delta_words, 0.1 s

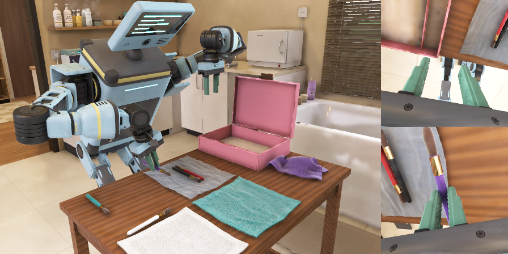R -143 490 1054, 20 96 19, -69 28 -66, 11. L 80 276 1316, 0 100 1, -72 0 -69, 44. Base. Camera 1287, -1 31 95, 100 3 0

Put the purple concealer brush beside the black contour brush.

R right 35 down 7 away 19 tipaway 2 cw 1 tipright 2 close 4 L right 0 B500500500
